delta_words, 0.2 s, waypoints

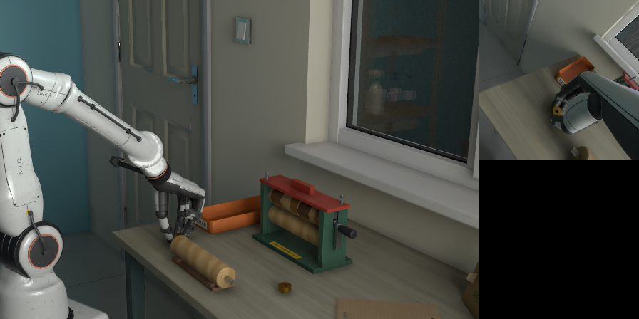R -162 701 1779, 0 100 0, 61 0 79, 19, tips 21 47 176, 34 86 178, 9 88 178, -14 61 79, -31 59 72. Base. Camera 1485, 0 27 96, 100 -1 0

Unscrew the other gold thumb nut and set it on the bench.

R right 0 tipaway 0 close 4t500501500m500500500r500500500l501500501 B500500500
